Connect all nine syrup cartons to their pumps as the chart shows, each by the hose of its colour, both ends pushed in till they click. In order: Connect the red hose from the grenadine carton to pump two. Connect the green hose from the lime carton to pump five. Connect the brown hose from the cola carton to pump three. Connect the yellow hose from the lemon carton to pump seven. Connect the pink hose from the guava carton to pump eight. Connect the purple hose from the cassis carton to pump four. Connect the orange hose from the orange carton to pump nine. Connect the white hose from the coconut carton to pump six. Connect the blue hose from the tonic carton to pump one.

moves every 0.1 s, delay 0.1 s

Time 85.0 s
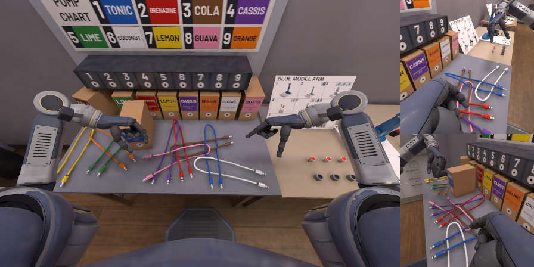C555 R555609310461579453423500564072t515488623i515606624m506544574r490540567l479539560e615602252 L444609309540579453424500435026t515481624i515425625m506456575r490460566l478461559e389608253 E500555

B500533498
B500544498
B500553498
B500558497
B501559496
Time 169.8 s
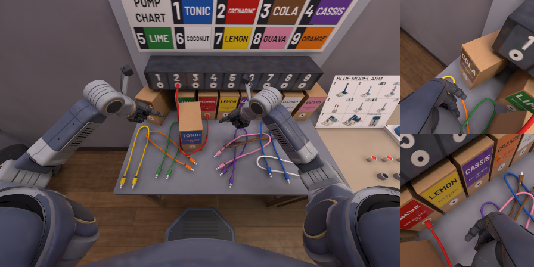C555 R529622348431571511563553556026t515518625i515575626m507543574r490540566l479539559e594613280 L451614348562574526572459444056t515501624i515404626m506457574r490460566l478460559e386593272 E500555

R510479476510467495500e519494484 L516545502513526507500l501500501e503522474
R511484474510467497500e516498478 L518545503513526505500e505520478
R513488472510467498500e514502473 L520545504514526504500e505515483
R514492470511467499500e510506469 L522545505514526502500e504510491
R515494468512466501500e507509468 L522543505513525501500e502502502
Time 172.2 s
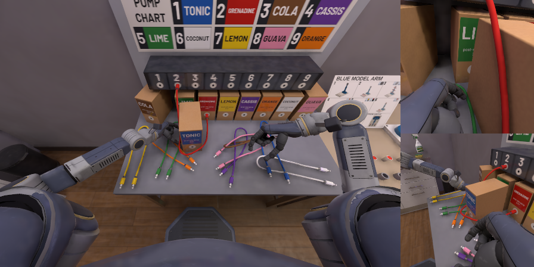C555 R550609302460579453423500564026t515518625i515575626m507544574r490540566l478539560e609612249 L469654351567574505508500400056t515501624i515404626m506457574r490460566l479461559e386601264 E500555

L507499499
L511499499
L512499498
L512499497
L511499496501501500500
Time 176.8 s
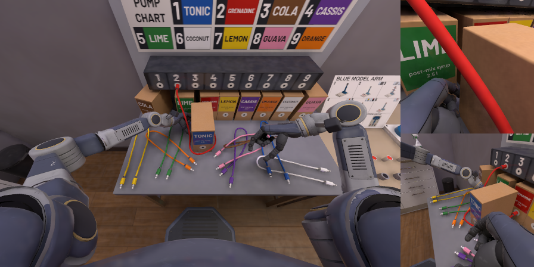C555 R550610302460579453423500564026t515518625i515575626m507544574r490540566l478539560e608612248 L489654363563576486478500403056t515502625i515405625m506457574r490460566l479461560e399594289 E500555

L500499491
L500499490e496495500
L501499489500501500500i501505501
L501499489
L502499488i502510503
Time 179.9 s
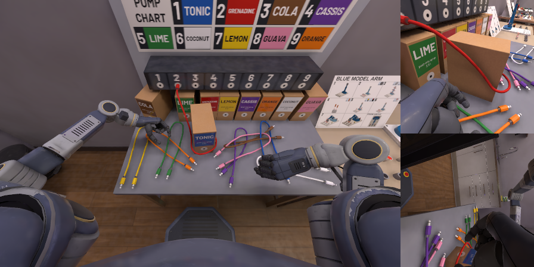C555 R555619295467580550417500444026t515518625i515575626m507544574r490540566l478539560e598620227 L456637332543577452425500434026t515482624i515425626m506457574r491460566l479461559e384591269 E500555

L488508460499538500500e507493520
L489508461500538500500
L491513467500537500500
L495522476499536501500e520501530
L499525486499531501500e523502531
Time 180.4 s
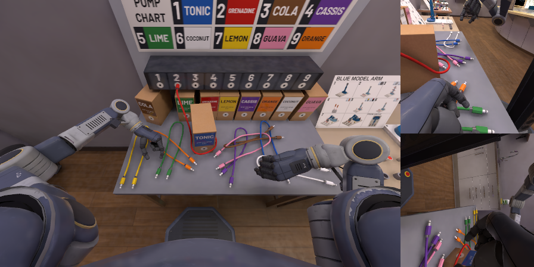C555 R555619294466580550418501443026t515518625i515575626m507544574r490540566l478539560e597621227 L449644311498577436400500504026t515482624i515425626m506457574r491460566l479461559e390589282 E500555

R500500500 L501521494500522500500e521503524
L501514498500513500500
hold
hold
hold
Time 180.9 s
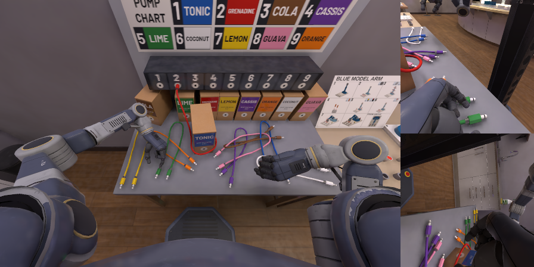C555 R555620294466580550418500443026t515518625i515575626m507544574r490540566l478539560e597621226 L448651310483577438403500526026t515482624i515425626m506457574r491460566l479461559e396591289 E500555

hold
hold
Le502510497
Le503516494
L501502496501500500500t500495501i500506500
L503507492503501500500
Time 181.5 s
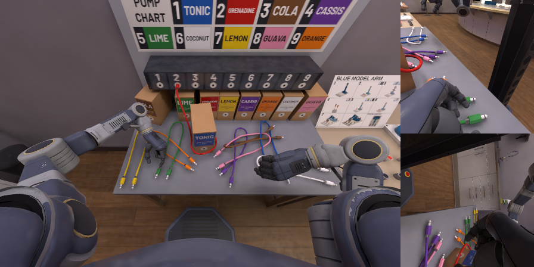C555 R555619294466580550418500443026t515518625i515575626m507544574r490540566l478539560e597621227 L448651310484577438403500526026t515482624i515425626m506457574r491460566l479461559e396594287 E500555

L505513488504501499500t500495500i500506500
L506517487504500498500t500494500i500506500
L505518490503500499500t500495500i500506500
L502517495t500495500i500506500
L500513498t500495500i501507500e503502501
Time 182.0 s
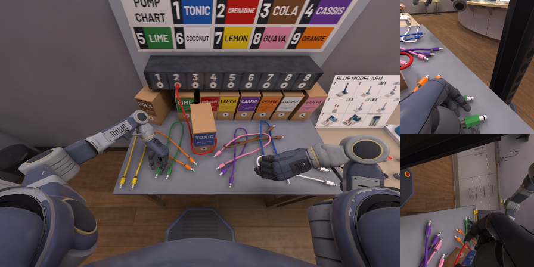C555 R555619294466580550418501443026t515518625i515575626m507544574r490540566l478539560e597621227 L451659305484580443404500527012t515473625i515435626m506457574r491460566l479461559e396599282 E500555

L500507499t500495500i501507500
L500502500t500495500i501507500
L500502499t499496499i500505499
Lt500482494i502517493m500500498r499500498l500500499
Lt502471488i505528486m500500497r500500497l501500497
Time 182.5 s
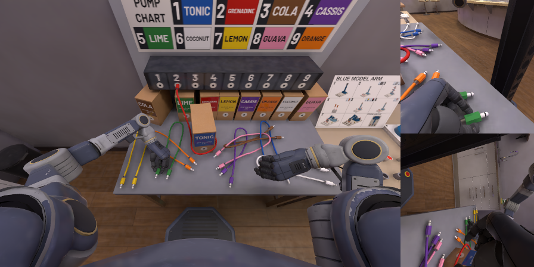C555 R555620295466580550418500443026t515518625i515575626m507544574r490540566l478539560e597621227 L451662305484580443404500527006t516470625i516441627m506457574r491460566l479461559e396599283 E500555

Lt503466484i507532482m500500497r500500497
L499501499t502467485i506531483m500500497r500500497l501499497
L499496499t502467485i507533483m500500497r500500497
L499486499m500500497r500500497l500500498
L500474502500496501500t502472489i505528487m500500497r500500497l500500498
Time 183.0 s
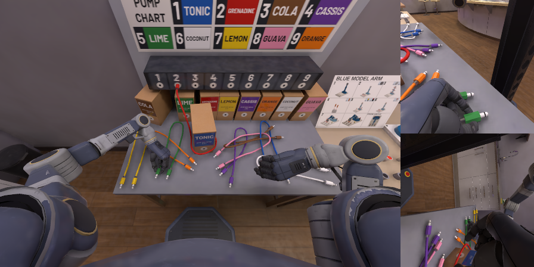C555 R555620295466580550418500443026t515518625i515575626m507544574r490540566l478539560e597621227 L451660305484580443404500527003t516468624i516442626m506456569r490460561l479460555e395599282 E500555

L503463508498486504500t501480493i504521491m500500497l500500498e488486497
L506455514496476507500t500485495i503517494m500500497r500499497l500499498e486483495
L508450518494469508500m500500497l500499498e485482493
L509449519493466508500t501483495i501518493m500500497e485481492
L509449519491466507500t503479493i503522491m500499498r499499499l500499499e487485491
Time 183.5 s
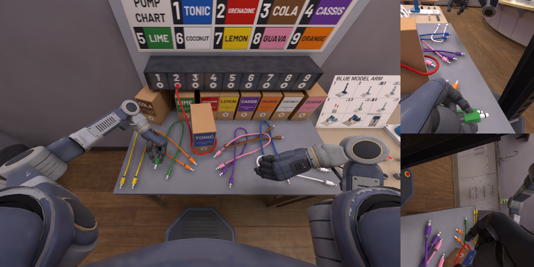C555 R555620294466580550418501443026t515518625i515575626m507544574r490540566l478539560e597621227 L454640311497576436400492495004t515468624i516441626m506456565r490459558l479459552e390592280 E500555

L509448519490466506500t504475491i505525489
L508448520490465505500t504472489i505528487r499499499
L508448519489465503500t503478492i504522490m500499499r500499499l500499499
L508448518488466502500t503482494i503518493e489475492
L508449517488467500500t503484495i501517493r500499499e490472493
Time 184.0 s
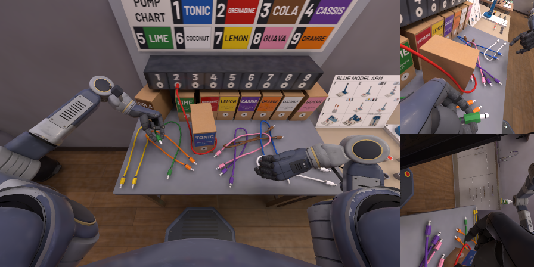C555 R555619294466580550418500443026t515518625i515575626m507544574r490540566l478539560e597620227 L460611322534566433425476438005t515468624i518442626m506455563r490458556l478458551e383582275 E500555

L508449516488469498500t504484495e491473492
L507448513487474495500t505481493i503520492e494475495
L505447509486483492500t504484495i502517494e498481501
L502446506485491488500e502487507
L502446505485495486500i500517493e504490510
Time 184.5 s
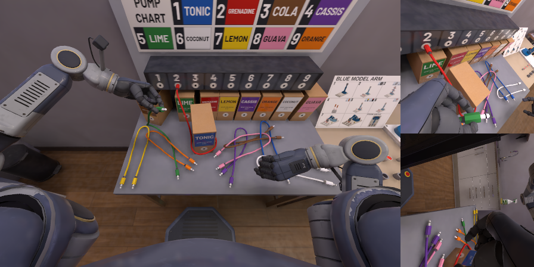C555 R555620295466580550418500443026t515518625i515575626m507544574r490540566l478539560e597621227 L465583331569547445460460417005t515468624i519441626m506454562r490457555l478457550e379568272 E500555

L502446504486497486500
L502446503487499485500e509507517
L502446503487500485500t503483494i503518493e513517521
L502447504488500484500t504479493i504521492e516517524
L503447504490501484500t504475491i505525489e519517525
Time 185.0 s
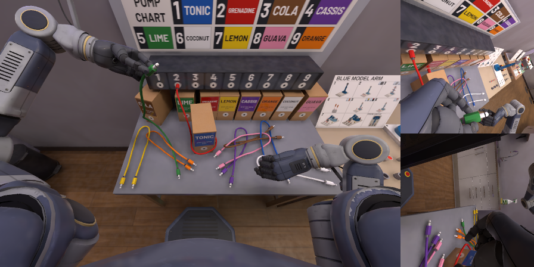C555 R555619294466580550418501443026t515518625i515575626m507544574r490540566l478539560e597621227 L466551333580512441453451427005t516468624i516441626m506454562r490457555l478457550e383568280 E500555

L504447503491502484500t504473489i504528487e522514527
L504446503493502484500t504476491i502525488e524510527
L504446503494503483500t504473489i506527487e526507527
L503446503495503485500t504470487i506530485e526501525
L502448502497502490500t504467485i507533483e521486522
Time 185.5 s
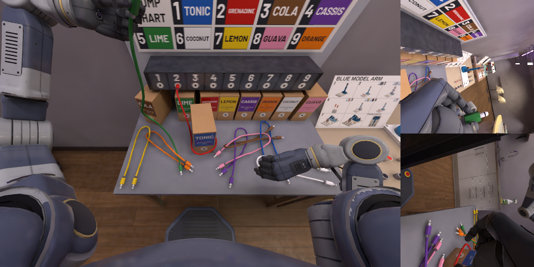C555 R555620294466580550418501443026t515518625i515575626m507544574r490540566l478539560e597621227 L468521336576478439436458436005t517468624i516442626m506454562r490457555l478457550e395574294 E500555

L502449500499501494500e518478518
L501449498e515470514
L500450498
L500451498
L500452498
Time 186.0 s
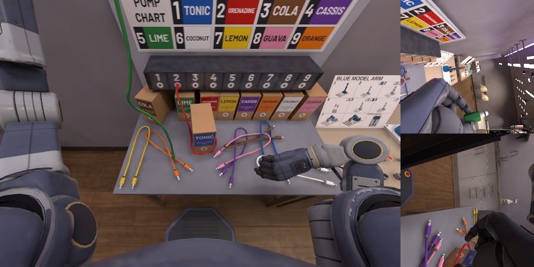C555 R555619294466580550418501443026t515518625i515575626m507544574r490540566l478539560e597621227 L468492336572469438431463438004t517467624i516441626m506454562r490457555l478457550e404560303 E500555

L501453497
L505462493e521473505
L512481487e515496507
L518497481t503469486i506532483
L520505478t502477491i505525489
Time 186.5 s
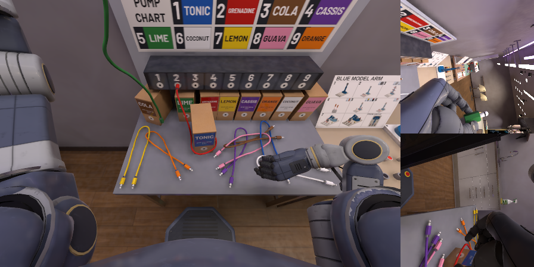C555 R555620294466580550418500443026t515518625i515575626m507544574r490540566l478539560e597621227 L472472333572469438431463438004t517467624i516441626m506454562r490457555l478457550e412545306 E500555

L520507476t501485496i503517494
L521507476
L522507477t501485495
L522508477t502484495
L521508477
